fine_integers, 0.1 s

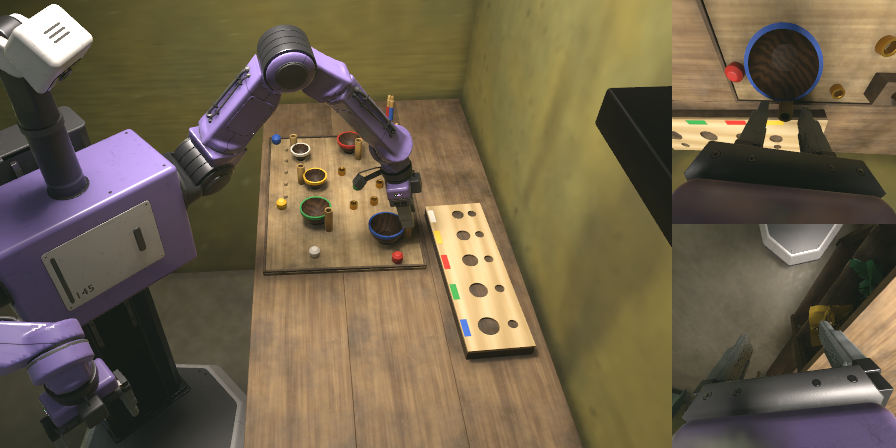R 355 -161 182, 0 0 -100, 0 100 0, 94. L 300 625 84, 20 16 -97, -63 77 0, 42. Base. Camera 930 -194 1058, -52 49 -70, 68 73 0
35486,-16050,18174,-6,-31416,2,9400,29996,62505,8359,-9724,27263,1270,4244,0,0,0

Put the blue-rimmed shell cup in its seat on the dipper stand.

35471,-16076,18184,-7,-31418,-4,9400,30073,62589,7941,-9724,27264,1269,244,2,0,0
